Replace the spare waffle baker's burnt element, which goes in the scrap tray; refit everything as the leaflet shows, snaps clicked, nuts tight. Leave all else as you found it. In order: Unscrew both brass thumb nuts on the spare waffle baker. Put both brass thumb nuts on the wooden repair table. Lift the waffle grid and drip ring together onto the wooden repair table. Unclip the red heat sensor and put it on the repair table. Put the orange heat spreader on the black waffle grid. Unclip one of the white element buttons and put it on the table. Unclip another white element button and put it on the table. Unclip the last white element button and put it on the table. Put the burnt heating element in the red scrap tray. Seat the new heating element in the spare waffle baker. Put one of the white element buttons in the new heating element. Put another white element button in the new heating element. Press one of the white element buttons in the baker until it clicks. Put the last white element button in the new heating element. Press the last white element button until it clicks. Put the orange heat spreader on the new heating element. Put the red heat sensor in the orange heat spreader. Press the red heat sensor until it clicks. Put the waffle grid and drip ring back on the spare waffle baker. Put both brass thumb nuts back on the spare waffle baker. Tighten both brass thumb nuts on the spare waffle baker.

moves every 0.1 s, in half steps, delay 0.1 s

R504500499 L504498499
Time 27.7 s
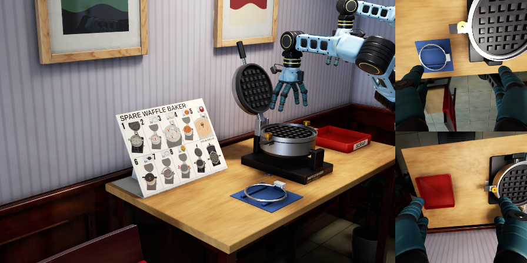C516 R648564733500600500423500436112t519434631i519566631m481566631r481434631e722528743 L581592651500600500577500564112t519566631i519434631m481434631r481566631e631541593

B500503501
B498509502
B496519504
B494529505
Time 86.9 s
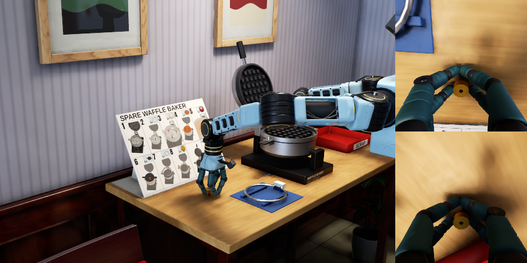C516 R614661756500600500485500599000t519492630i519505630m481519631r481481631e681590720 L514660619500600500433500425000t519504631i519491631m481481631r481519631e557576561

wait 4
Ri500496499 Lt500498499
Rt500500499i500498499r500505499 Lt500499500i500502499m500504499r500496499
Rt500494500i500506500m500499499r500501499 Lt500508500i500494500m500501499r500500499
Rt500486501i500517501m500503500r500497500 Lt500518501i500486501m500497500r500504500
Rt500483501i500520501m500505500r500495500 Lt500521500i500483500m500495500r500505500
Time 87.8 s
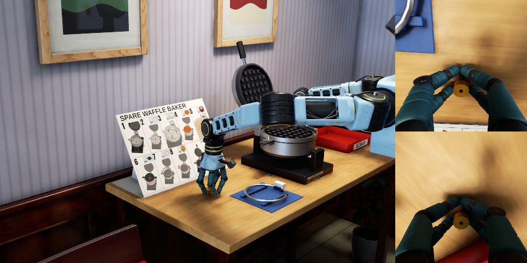C516 R614661756500600500485500599007t519487630i519510630m481520631r481480631e681590720 L514660619500600500433500425008t519511631i519487631m481480631r481521631e557576561

R503500500500502500500t500488501m500505501r500495501 L503498500500502500500i500487500m500495500r500505500
Rt500494500r500497500 Lt500507500r500503500
R504490499500500500500m500502500 L503490500r500501500
R503470497i500501500 L501470499
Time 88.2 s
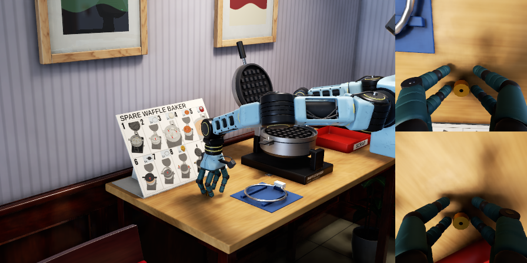C516 R614661756501600500486500599034t519475631i519525631m481525631r481476631e681590720 L514660619500600500433500426035t519526631i519475631m481475631r481525631e557576561

R503446497500506500500t500501500i500499500 L507452507500512500500t500499500
R503424494500520500500i500499500 L517438520500540500500i500501500
R503404489500538500500 L532438536500570500500
R504386476500556500500 L543440553500598500500e498476521
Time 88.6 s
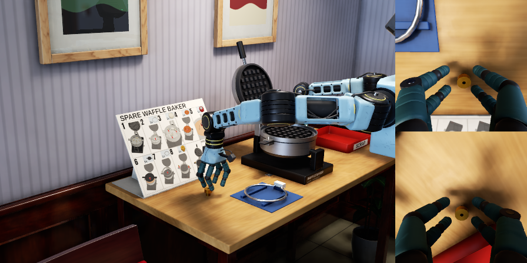C516 R614651756500600500493500600033t519476631i519525631m481525631r481476631e683586722 L516652621500600500422500437034t519525631i519475631m481475631r481525631e557574560

R503376458499570501500 L553444565500612500500
R503376435499576501500 L556448571500620500500
R502388414500578500500 L559452574500622500500
R502404394499580499500 L559454574500622500500
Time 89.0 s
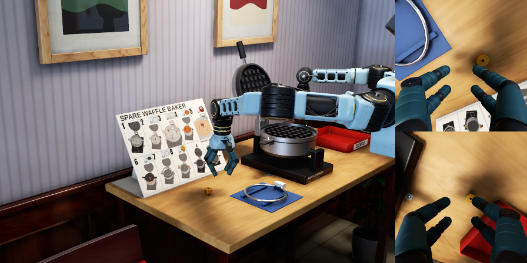C516 R614633748499600500530500595033t519476631i519525631m481525631r481476631e688578724 L524644631500600500400500493034t519525631i519475631m481475631r481525631e557571564

R504422378499580499500 L560456575500624500500
R504438367497580500500e514468500 L560456575500624500500e498482555
R504452361499580499500 L562458577500624500500e501482558
R504462356499580499500 L562458577500622500500e504480558
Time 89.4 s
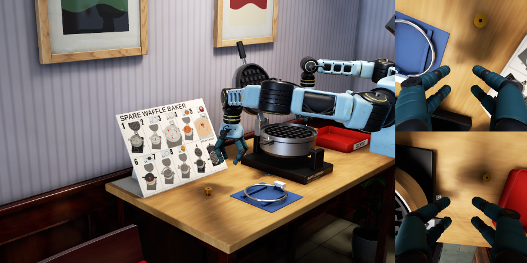C516 R614622729499600501567500574033t519476631i519524631m481525631r481476631e692573724 L532638643500600500417500555034t519525631i519475631m481475631r481525631e557568572

R504468356499580499500 L562458577501622499500
R504472356497580500500 L560458575501624499500
R502474368497572500500 L560458575501624499500
R504478390497560500500 L560458575500624500500
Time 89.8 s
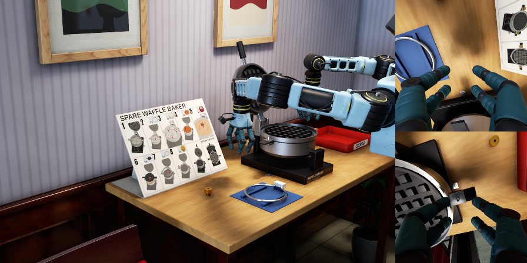C516 R615618708500600501591500541033t519476631i519524631m481525631r481476631e690569723 L541631655501600500468500595034t519525631i519475631m481475631r481525631e557566581

R503484418497544500500 L560458575501624501500
R502490451 L562458577501622501500
L562460577501622499500
L562460577500622500500e526488575
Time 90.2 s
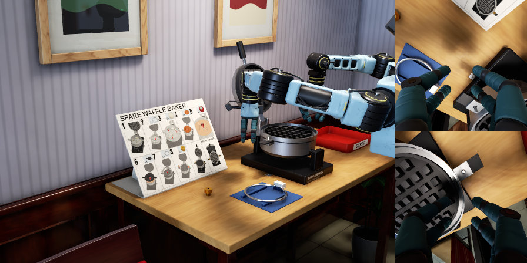C516 R615616698500600501597500523033t519476631i519524631m481525631r481476631e687568722 L550625667500600500532500595034t519525631i519475631m481475631r481525631e559565591

R501500496499502499500 L562460577500624500500
L562458577503624500500
L559460571503618500500
L552464564503606500500
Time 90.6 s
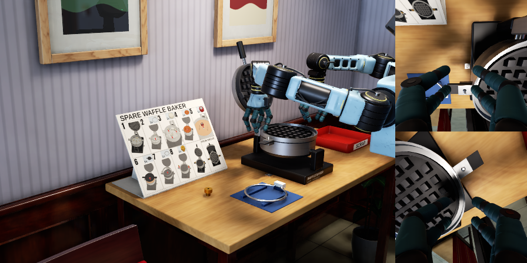C516 R615616697500600500598500522033t519476631i519524631m481525631r481476631e687568722 L559619679500600500583500556034t519525631i519475631m481475631r481525631e564563602

L542472548500582500500
R501498499 L527482530500552500500
hold
R501498499
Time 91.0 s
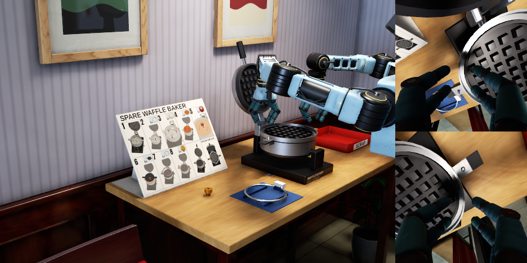C516 R615616698500600500598500522033t519476631i519524631m481525631r481476631e687568722 L564616685500600499597500523034t519525631i519475631m481475631r481525631e568563609

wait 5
L500500497
R500500497
hold
hold
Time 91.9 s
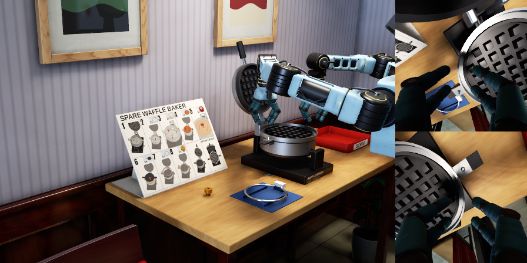C516 R615616697500600500598500522033t519476631i519524631m481525631r481476631e687568722 L564616685500600500597500522034t519525631i519475631m481475631r481525631e568563609

R504518496 L500524497
R507534493500500503500 L499546496501500501500
R507546493 L499558496
R504548496 L500556497
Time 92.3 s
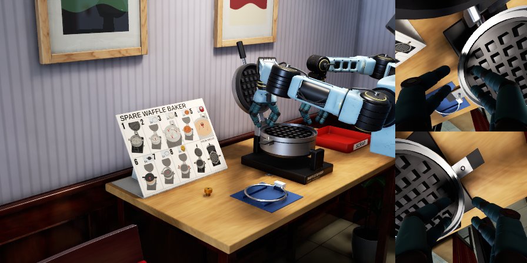C516 R615620697500600500598500522033t519476631i519524631m481525631r481476631e688569723 L564621685500600500597500522034t519525631i519475631m481475631r481525631e567565609

R503544497 L500548497
R503538497 L500542497
R503532497 L500528497
R501528499
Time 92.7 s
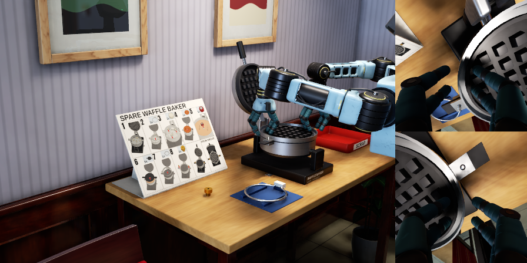C516 R616626697499600500597501522033t519476631i519524631m481525631r481476631e688572723 L564628685500600500597500522034t519525631i519475631m481475631r481524631e566568609

R501520499 Lt500499500
hold
L501506499500502500500t499500500
hold
